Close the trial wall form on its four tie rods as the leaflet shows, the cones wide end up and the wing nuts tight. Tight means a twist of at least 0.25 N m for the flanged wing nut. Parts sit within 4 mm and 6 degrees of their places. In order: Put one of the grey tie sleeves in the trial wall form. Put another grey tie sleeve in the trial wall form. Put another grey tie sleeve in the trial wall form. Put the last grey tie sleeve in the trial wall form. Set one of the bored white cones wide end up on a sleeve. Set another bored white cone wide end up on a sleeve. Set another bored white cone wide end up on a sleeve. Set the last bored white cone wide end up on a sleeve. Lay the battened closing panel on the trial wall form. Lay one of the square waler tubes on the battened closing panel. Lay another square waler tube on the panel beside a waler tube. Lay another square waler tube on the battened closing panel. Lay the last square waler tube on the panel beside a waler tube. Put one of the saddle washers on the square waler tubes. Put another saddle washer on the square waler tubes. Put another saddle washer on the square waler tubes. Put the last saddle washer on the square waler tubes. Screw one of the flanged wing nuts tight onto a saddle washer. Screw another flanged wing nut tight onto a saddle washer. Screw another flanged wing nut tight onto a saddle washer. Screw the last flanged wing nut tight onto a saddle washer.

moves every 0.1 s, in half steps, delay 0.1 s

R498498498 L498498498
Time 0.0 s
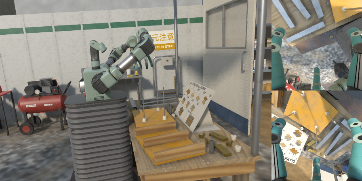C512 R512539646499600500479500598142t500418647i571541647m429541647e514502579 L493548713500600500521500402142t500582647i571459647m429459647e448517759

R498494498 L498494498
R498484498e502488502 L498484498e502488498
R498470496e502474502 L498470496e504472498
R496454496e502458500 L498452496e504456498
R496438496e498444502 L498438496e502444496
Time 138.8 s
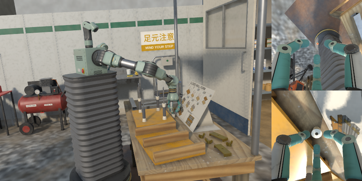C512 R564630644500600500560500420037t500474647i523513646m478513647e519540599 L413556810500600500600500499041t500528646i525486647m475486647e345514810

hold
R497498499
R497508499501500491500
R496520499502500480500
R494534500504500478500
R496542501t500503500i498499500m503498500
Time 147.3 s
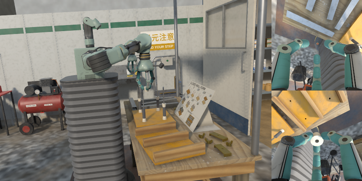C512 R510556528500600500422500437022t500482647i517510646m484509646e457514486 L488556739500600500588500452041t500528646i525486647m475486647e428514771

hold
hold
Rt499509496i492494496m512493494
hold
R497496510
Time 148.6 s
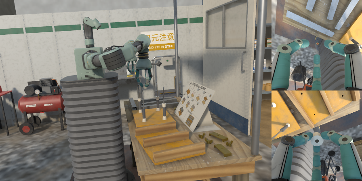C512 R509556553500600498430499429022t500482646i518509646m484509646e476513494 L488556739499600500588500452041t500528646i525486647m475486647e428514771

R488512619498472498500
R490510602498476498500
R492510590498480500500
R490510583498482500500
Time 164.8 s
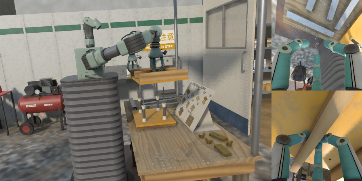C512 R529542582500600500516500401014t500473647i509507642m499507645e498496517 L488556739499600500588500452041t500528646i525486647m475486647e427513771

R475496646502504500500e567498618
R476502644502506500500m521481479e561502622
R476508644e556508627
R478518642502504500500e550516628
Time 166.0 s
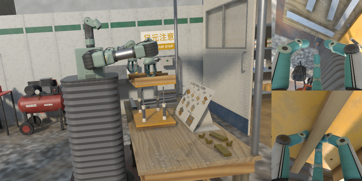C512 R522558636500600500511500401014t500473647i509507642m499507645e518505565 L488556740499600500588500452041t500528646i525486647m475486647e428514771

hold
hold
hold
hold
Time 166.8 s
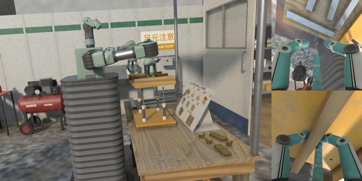C512 R521559636500600501511501401014t500473647i509507642m499507645e519506565 L488556739499600500588500452041t500528646i525486647m475486647e427514771

R496490496
hold
Rm519479480
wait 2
R496492496504504500500
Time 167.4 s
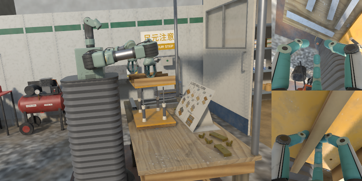C512 R521559635500600501511501401014t500473647i509507642m499506645e518506565 L488556739499600500588500452041t500528646i525486647m475486647e427514771

R495496491506508501500
R495504491508508501500
R495512493
R496516496
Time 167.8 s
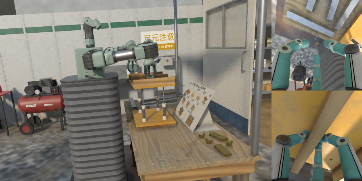C512 R521560635500600503507503400014t500473647i509507642m499506645e518508563 L488556739499600500588500452041t500528646i525486647m475486647e427514771

R496514498
R498510498
R496506498
R496502498
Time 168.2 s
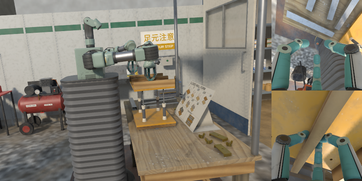C512 R521563635499600504507504400014t500473647i509507642m499506645e519511562 L488556739499600500588500452041t500528646i525486647m475486647e427514771

hold
hold
hold
hold
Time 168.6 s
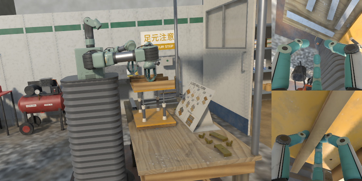C512 R521564635499600504507504400014t500473647i509507642m499506645e519512562 L488556739499600500588500452041t500528646i525486647m475486647e427514771

R498506498i484489488m518478480
R498524498
R498546498
R496560498
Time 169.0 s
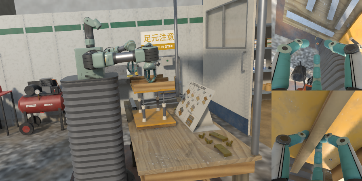C512 R521567635499600504507504400014t500473647i509507642m499506645e519513562 L488556739500600500588500452041t500528646i525486647m475486647e427514771

R496568498
R496574498
R498572498
R496570498
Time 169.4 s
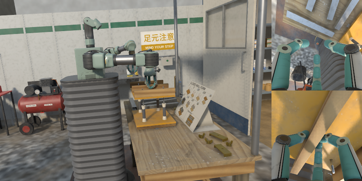C512 R521579635499600504507504400014t500473647i509507642m499507645e519520562 L488556739499600500588500452041t500528646i525486647m475486647e427514771

R496560498
R494550497
R494536497
R494534497500500500500t500521491i488491491m517485485
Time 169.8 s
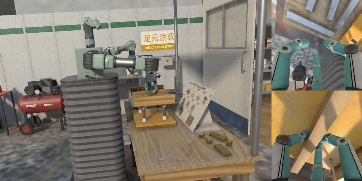C512 R521590635499600504507504400014t500473647i509507642m499507645e518527562 L488556739499600500588500452041t500528646i525486647m475486647e427514771

R496522498t500507497i495497497m505493496
Rt500499500i501500500m499500500
Rt500498500i501501500m498501500
Rt500497500i502501500m497501500
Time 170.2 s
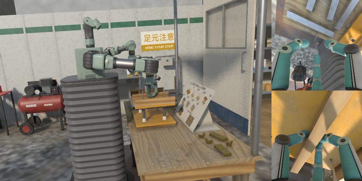C512 R521593635499600504507504400018t500471647i510508642m497508646e518530562 L488556739500600500588500452041t500528646i525486647m475486647e427514771

Rt500497499i503502500m497501499
Rt500489500i513507503m479508500
Rt500488499i519509503m469513499
Rt500493500i517508503m474510501
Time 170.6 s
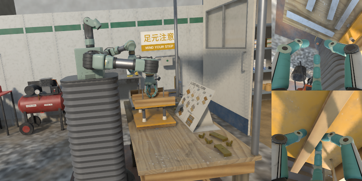C512 R521593635499600504507504400036t500463647i518512644m486512646e518530562 L488556739500600500588500452041t500528646i525486647m475486647e428514771

Rt500500499i511505502m487505501
Rt500504500
Rt500503500m500499500
hold
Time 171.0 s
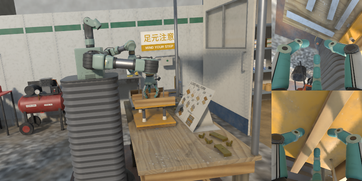C512 R521593635499600504507504400060t500461646i531519647m467520647e518530562 L488556739499600500588500452041t500528646i525486647m475486647e428514771

Ri501500500
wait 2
R498480498 L494512499t500508500i507496499m493496499
R498460498 L492532501500498500500t500517500i514492499m486491499
R500424496500502498500 L486562502500492500500i513492500m487492500
R499396488500504498500 L483582504500486500500
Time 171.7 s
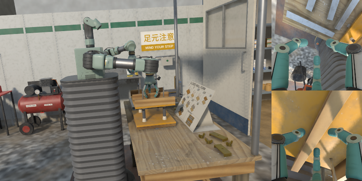C512 R521592635499600504507504400060t500462646i532519647m467519646e518529562 L488558740500600500588500452055t500536647i530483646m469483646e427514771

R496372463500512500500e502422468 L483586504500482500500
R492362431500520500500e493422441 L485578504500480500500
R486372392498528500500 L486566502500482498500
R484388361498536500500 L490554499500482498500
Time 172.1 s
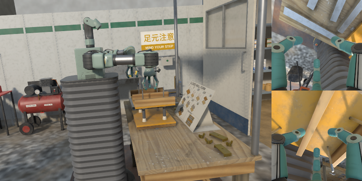C512 R521575631500600504502504400060t500462646i532519647m467519646e518518558 L486571741499600500591501459074t500545646i538478647m461478647e423517771

R480414339498542500500 L490548499500484498500
R479434329498546502500 L490546499500484500500
R480450323498548502500 L490546501500484500500
R478462320498550502500 L490550503500482500500
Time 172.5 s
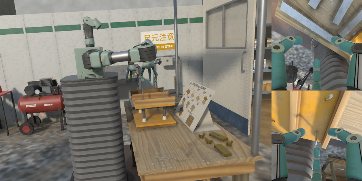C512 R519559608501600503482503402060t500462646i532519647m467519646e512509537 L485579741500600500595500468074t500545646i539477647m461478647e421518771

R478472318498552502500 L490550503502482500500
R476480318498552502500 L490550503502482500500
R478486322498550502500 L490558503502478498500
R480492327498546502500 L488568503500476498500
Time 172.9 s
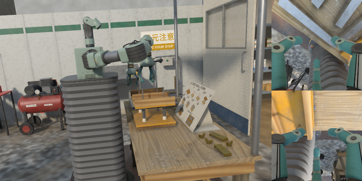C512 R516554580501600502456502410060t500462646i532519647m467519646e496508512 L483587742499600500597501477074t500545646i539477647m461478647e420519772

R481496331496542502500 L490566503500476498500
R481500333496540502500 L490558503500480500500
R480504337498536502500 L492550503500482500500
R480510343498532502500 L490550503500484500500
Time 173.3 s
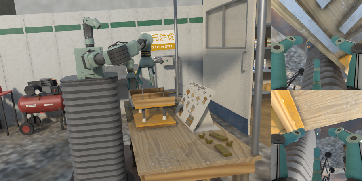C512 R513554554501600501436501424060t500462646i532519647m467519646e476509495 L482598742500600500599500489074t500545646i539477647m461478647e420521771

R483510369498524500500 L490554503500482500500
R487510404498516500500 L489564505500480500500
R492506445 L487580507500478500500
L487592507500478500500
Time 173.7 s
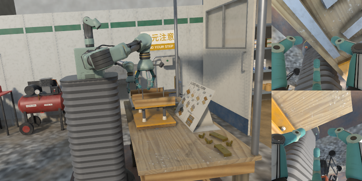C512 R510555532500600500425500434060t500462646i532519647m467519646e459512486 L481606743500600500600500499074t500545646i539477647m461478647e421523771

R497500492 L487588507500482498500
L487572505500486498500
L492544503
R496498500
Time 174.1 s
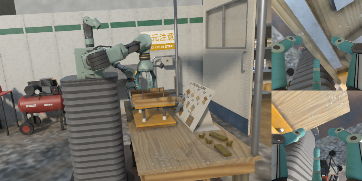C512 R510556529500600500424500435060t500462646i532519647m467519646e457512485 L479620744500600500600500509074t500545646i539477647m461478647e424526771

L496506500
hold
hold
hold
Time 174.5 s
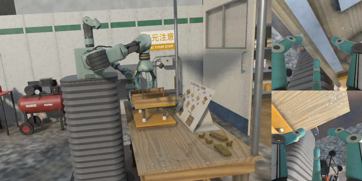C512 R510556529500600500424500435060t500462646i532519647m467519646e456512485 L478623744500600500599500511074t500545646i539477647m461478647e424527771

hold
hold
R498498502
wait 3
L498512500500498500500
R498498500 L498526502
L496546500
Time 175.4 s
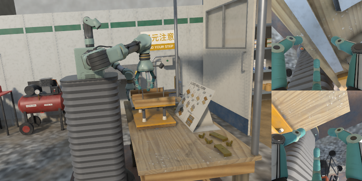C512 R510556529500600500424500435060t500462646i532519647m467519646e457512485 L478624744500600500599500511074t500545646i539477647m461478647e424528771

L496558500
L498560500
L498552502t500496500i496502500m504502500
L498534500500500500500t500495500i496503500
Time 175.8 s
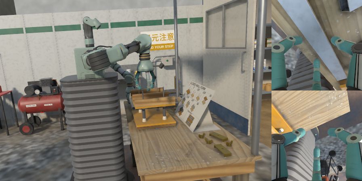C512 R510556529500600500424500435060t500462646i532519647m467519646e457512485 L478632744500600500599500512074t500545646i538477647m461478647e427531770

Lt500495500i496503500m504503500
Lt500495500i495503500m505503500
Lt500495500i495503500
R498498500 Lt500495500i495503500m505503500
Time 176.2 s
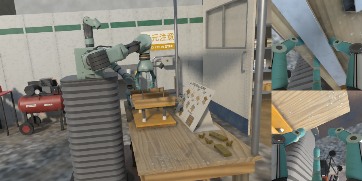C512 R510556529500600500424500435060t500462646i532519647m467519646e457512485 L478636744500600500599500512061t500539646i533481647m467481647e429533769

L498498500t500501500i495503500m505503500
L498498500i495503500m505503500
Li495503500m505503500
Li495503500m505503500
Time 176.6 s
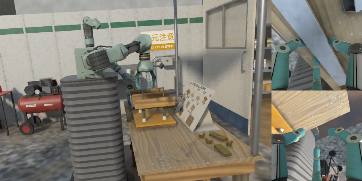C512 R510556529500600500424500435060t500462646i532519647m467519646e457512485 L478636744500600500599500512053t500539647i527484647m472484647e429533769

Li498501500m505503500
Li500500499m505503500
Lm505503500
Lm506504499
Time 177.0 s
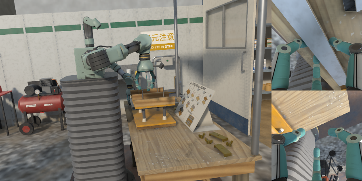C512 R510556529500600500424500435060t500462646i532519647m467519646e457512486 L478636744500600500599500512049t500540647i525485647m477486647e429533769

Lm506505499
Lm506505499
Li501500500m506505499
Lm506506499
Lm506506499
Lm507507498
